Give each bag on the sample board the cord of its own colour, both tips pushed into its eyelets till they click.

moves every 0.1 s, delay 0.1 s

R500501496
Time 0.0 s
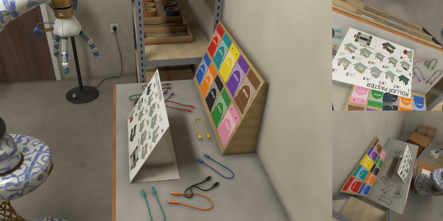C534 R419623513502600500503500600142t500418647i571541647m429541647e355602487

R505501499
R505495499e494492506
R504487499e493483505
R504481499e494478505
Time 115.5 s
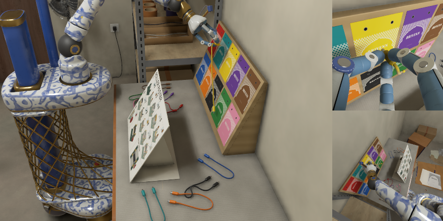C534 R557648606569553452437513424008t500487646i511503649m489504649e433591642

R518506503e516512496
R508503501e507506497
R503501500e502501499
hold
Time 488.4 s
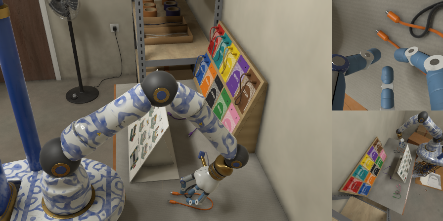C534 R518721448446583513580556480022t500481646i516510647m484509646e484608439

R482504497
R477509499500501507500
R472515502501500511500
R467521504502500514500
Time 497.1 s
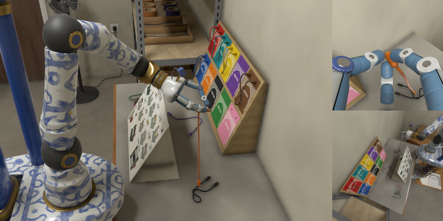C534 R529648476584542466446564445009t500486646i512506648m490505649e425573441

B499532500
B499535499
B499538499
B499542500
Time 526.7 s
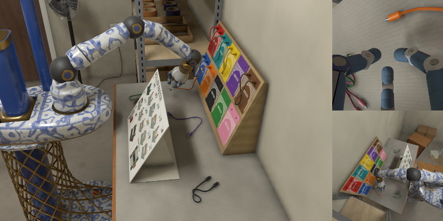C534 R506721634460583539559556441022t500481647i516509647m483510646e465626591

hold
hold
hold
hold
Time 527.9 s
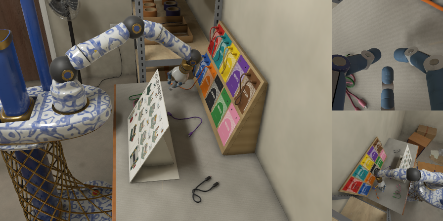C534 R506721634460583539559556441022t500481647i516509647m483510646e465626591

hold
hold
hold
hold
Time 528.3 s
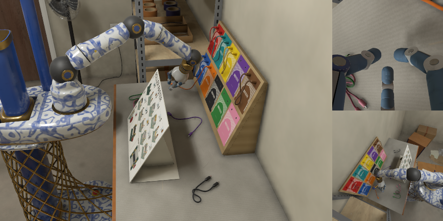C534 R506721634460583539559556441022t500481647i516509647m483510646e465626591

hold
hold
hold
hold
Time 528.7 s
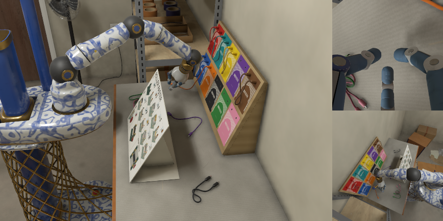C534 R506721634460583539559556441022t500481647i516509647m483510646e465626591

hold
R494495499501493494500
R488489498503485489500
R483485498504478486500
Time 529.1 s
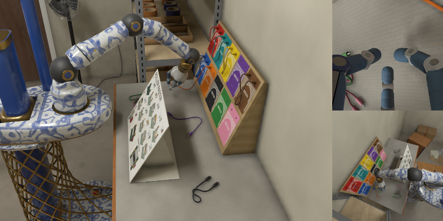C534 R505720634463585538566553447022t500481647i516509647m483510646e464623591

R482483498503474484500
R482482498503473484500
R481482498502472485500
R481482497501471485500
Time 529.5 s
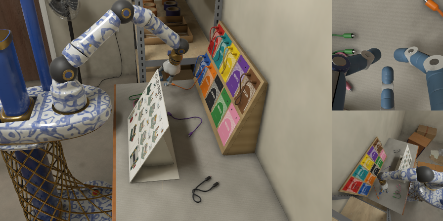C534 R497713633471591530592535481022t500481647i516509647m483510646e455609591

R481482498501471486500
R481482498500471487500e475477500
R481483498499470488500
R481483499498470489500
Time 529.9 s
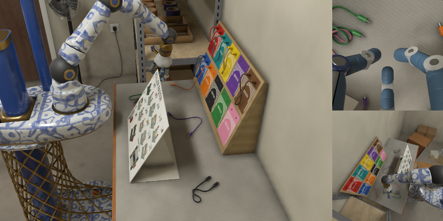C534 R489705631481596520596514525022t500481647i516509647m483510646e444597590

R481482498498470489500
R481482498497470490500
R481483498496470491500
R481483498495469491500
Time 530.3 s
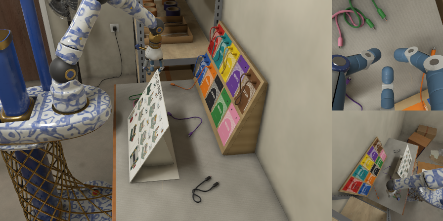C534 R480698630490599511575500566022t500481647i516509647m483510646e433588588

R482483498494470492500
R485486499495476494500
R489490499496482496500
R494494499497490498500
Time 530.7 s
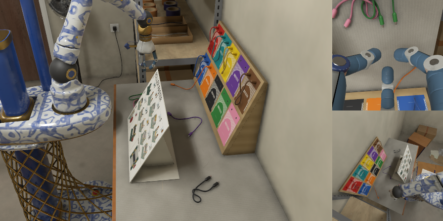C534 R474691629500600502543498590022t500481647i516509647m483510646e424582584

hold
hold
hold
R500500500
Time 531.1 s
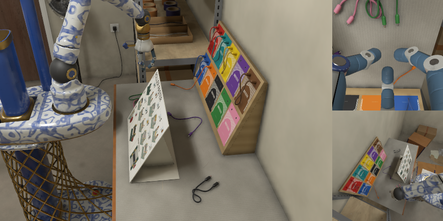C534 R473690629501600500537500593022t500481647i516509647m483510646e422582584

hold
hold
hold
hold
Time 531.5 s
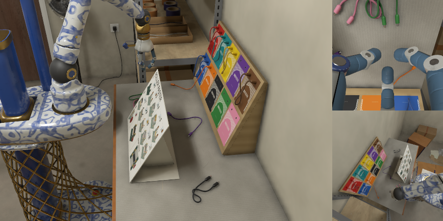C534 R473690629501600500537500593022t500481647i516509647m483510646e423582584

hold
R509505494501508502500
R520510487502518504500
R529515483503525506500
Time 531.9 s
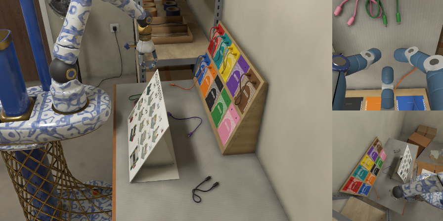C534 R475692627499600501546500589022t500481647i516509647m483510646e424582584

R533517480503529508500
R534517478502530508500
R535518478502530508500
R535518478501530509500e532523503
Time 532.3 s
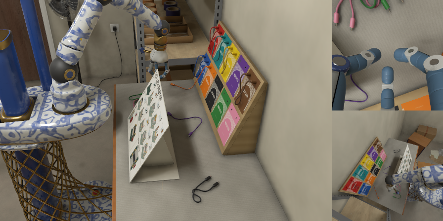C534 R490699619488599507579505561022t500481647i516509647m483510646e436589585

R535518479500530510500
R534518479499530510500
R534518478498530510500
R534518478497529510500
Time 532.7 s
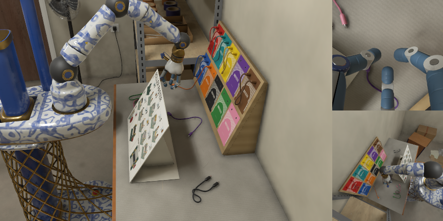C534 R505707609477596514596520518022t500481647i516509647m483510646e451601586

R533518480496528510500
R528515483497523509500
R520510488498517507500
R510505494499510503500
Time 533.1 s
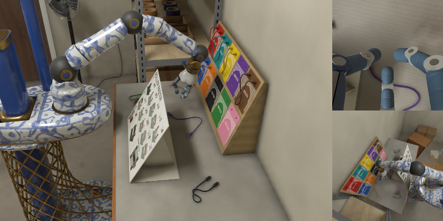C534 R518714602468593519591535480022t500481647i516509647m483510646e465617582

R503502498
hold
hold
B500501500
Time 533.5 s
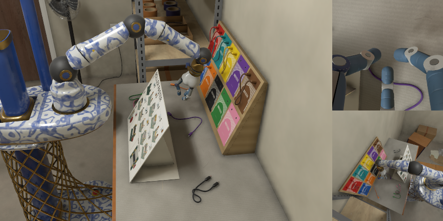C534 R520715601468593520589537474022t500481647i516509647m483510646e468621581

B500505500
B500513500
B500522500
B500530500
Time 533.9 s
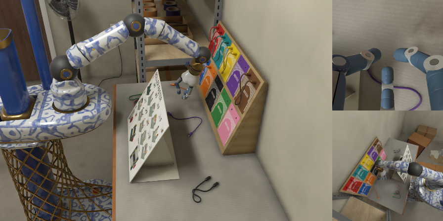C534 R520715604468593521590536475022t500481647i516509647m483510646e467621584

B500537500
B500542501
B500546501
B500548500
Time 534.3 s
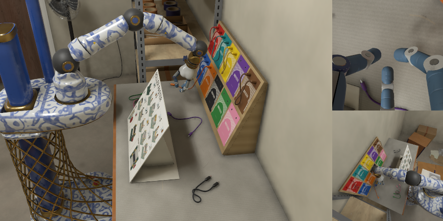C534 R517715622468593520590536475022t500481647i516509647m483510646e465621600

B500548500
B501547500
B501544500
B500538501
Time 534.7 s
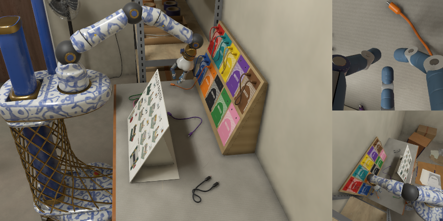C534 R515715643468593520590536475022t500481647i516509647m483510646e463621621

B500531501
B500523500
B500514500
hold
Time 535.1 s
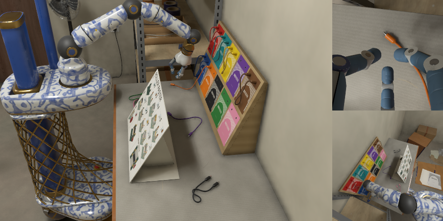C534 R513715656468593520590536475022t500481647i516509647m483510646e461621635

hold
hold
hold
hold
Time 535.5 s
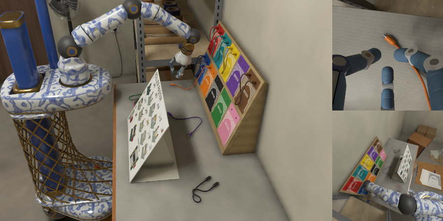C534 R513715656468593520590536475022t500481647i516509647m483510646e461621636

hold
R501505500499507504500
R502510500498513508500
R503512500497515510500
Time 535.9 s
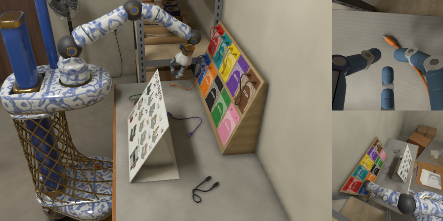C534 R513717656466591522586540468022t500481647i516509647m483510646e462622636

R502510500497514509500
R501506501499508505500
R500502500500503502500
hold
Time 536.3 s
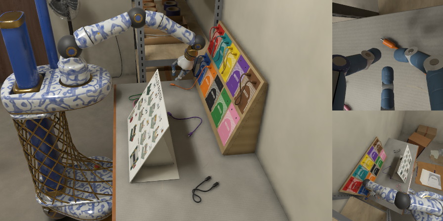C534 R514720656460588525575547454022t500481647i516509647m483510646e466631634

hold
R501499502499490497500
R502499503499481496500
R501499503499487498500
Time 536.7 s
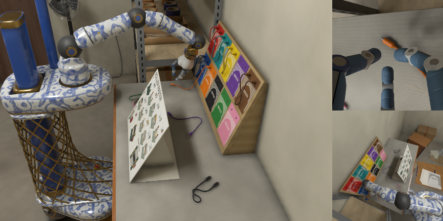C534 R514720657460589520581545461022t500481647i516509647m483510646e465631635

hold
hold
hold
hold
R499500499500501500500
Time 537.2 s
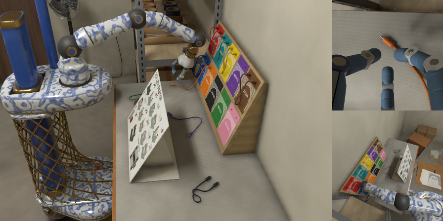C534 R515720657459590516584544467022t500481647i516509647m483510646e465633636

hold
R500500500
hold
hold
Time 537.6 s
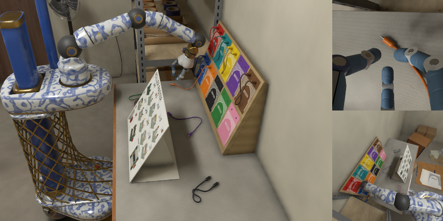C534 R514720657460590517583544466022t500481647i516509647m483510646e465632636

hold
hold
hold
R501499501500499500500
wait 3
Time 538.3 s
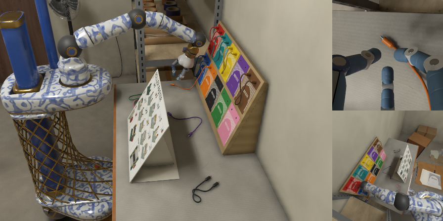C534 R515720657459590516584544467022t500481647i516509647m483510646e466633636

R500500499
R500500499500501500500
hold
hold
R495512502502503506500
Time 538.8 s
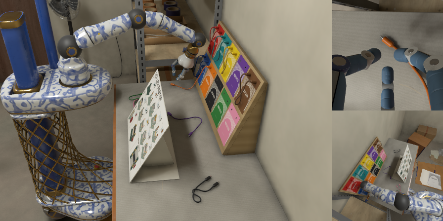C534 R515720657459590517583544466022t500481647i516509647m483510646e466633636

R490524504505506511500
R490527504506506512500
R490524504506505511500
R492520503504503507500
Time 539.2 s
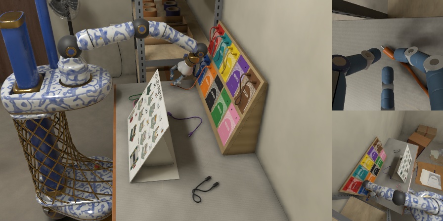C534 R511729659448582525573558464022t500481647i516509647m483510646e469643633

R495514502
R498507501
hold
Ri502505502m498504502
